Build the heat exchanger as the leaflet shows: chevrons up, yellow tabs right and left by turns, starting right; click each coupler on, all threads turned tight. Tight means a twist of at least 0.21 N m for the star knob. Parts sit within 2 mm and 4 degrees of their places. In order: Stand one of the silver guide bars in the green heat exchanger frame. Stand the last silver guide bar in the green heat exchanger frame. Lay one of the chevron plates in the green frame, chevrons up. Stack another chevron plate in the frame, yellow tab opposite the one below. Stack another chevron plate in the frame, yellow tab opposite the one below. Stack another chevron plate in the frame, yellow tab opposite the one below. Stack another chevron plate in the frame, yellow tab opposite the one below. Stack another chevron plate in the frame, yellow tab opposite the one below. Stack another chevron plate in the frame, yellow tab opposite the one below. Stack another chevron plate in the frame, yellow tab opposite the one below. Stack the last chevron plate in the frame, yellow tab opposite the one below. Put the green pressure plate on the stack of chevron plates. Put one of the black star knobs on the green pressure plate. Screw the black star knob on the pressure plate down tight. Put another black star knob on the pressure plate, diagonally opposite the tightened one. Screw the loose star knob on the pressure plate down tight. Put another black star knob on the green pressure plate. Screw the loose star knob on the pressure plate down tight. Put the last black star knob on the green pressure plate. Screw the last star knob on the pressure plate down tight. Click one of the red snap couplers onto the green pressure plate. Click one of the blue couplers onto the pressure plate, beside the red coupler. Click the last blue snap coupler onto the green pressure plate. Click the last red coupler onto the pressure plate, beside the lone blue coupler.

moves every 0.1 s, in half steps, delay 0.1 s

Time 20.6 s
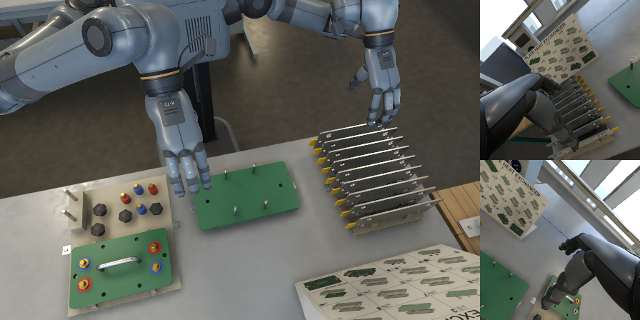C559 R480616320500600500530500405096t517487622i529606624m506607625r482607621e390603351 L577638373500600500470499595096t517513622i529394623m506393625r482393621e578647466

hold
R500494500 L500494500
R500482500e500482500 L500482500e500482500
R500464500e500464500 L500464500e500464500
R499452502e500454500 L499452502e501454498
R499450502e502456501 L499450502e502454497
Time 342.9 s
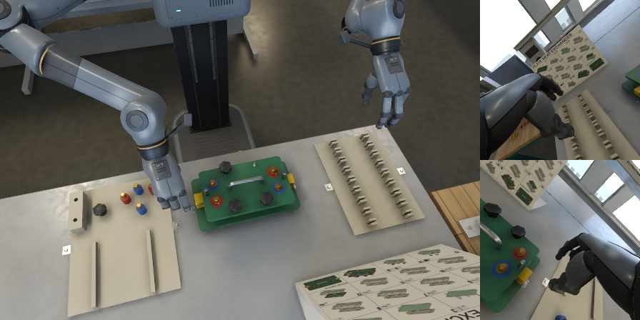C559 R463667323501600499536499407027t516517624i526576625m506544575r487540567e376598391 L585642370504598483475518595067t516495624i527412625m506412625r487460567e596579488

R392508502502492501500e443470557
R392508502500490500500e450470557
R392508502500490500500e461466553
R392508502502490501500e469468549
R396520502502492501500
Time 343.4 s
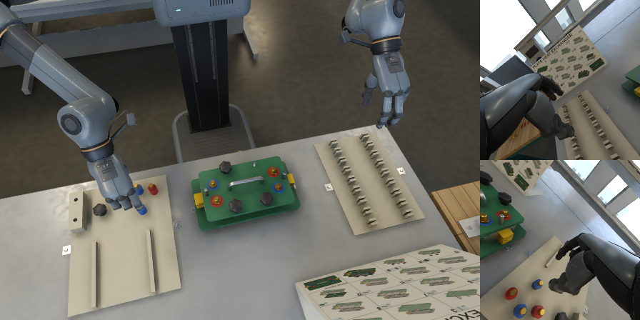C559 R434669324500600499544499410027t516517624i526576625m506544575r487540567e362590406 L585641370504598483475518595067t516495624i527412625m506412625r487460567e596579488

R402536502500494500500
R417550501
R436556502500498500500
R462546501
R479530502
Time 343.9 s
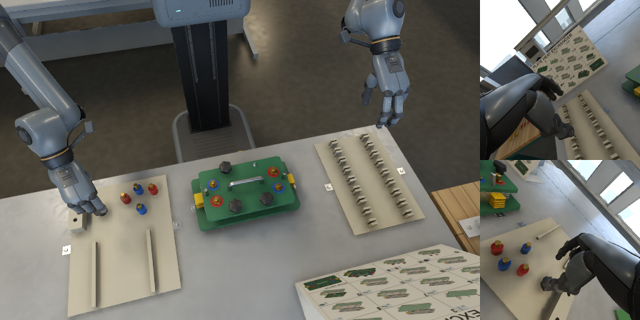C559 R410679324500600499549499413027t516517624i526576625m506544575r487540567e358588414 L585641370504598483475518595067t516495624i527412625m506412625r487460567e596579488

R490514500
hold
hold
hold
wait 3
R500504500500518500500
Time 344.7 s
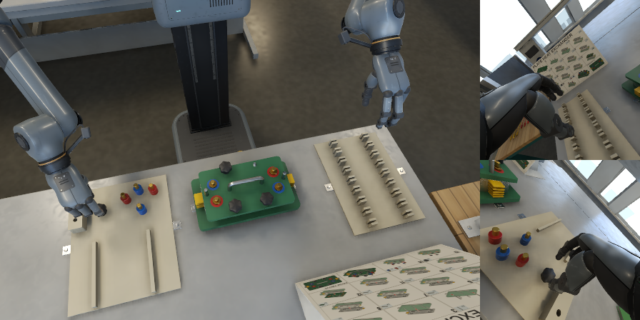C559 R407683324500600499549499413027t516517624i526576625m506544575r487540567e358589413 L585641370504598483475518595067t516495624i527412625m506412625r487460567e596579488

R500508503502538501500
R499510504502556501500
R499510502500568500500
R499510502498574499500
R500512503497572500500
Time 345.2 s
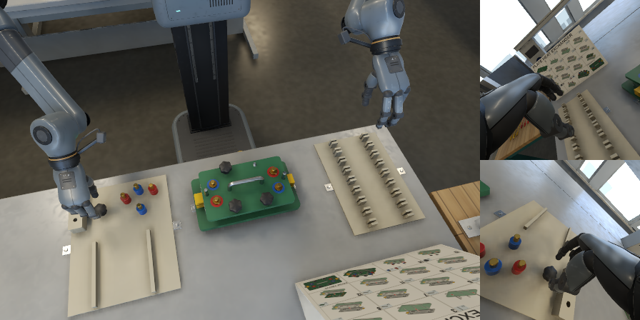C559 R406685325500600501513501401027t516517624i526576625m506544575r487540567e357594414 L585641370504598483475518595067t516495624i527412625m506412625r487460567e596579488

R499522502499552502500
R500532500500528500500
R499532502500512500500
R499524502
R502512501
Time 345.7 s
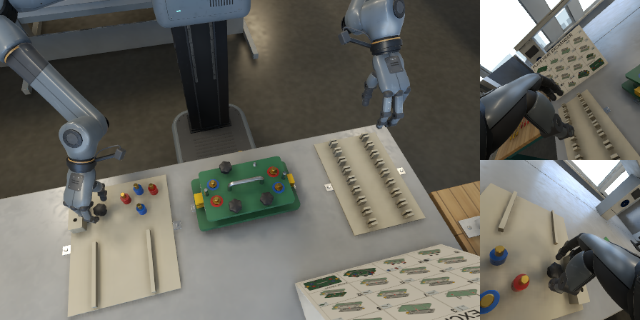C559 R406691325500600500473500404027t516517624i526576625m506544575r487540567e359601410 L585642370504598483475518595067t516495624i527412625m506412625r487460567e596579488

R502504501t501504500i500497500
R500500500t501506500i500495500
hold
Rt500505500i499495500
Rt500505500i500495500
